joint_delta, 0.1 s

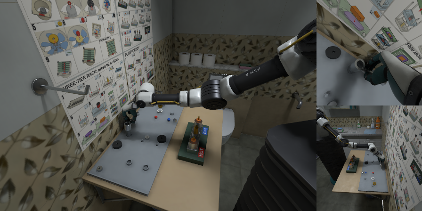R joints 30 34 49 22 -48 11, 522 -593 75, 0 -1 -100, 87 -50 0, 12, tips 15 32 124, 24 59 125, 6 58 125, -10 40 59, -21 40 53. Torso joints 412. Base. Camera 474 134 638, -13 -83 -55, -98 17 -3

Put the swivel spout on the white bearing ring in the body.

R468522584510447531488t502521493i498489496m499490495r500501498l500500500 B500500500
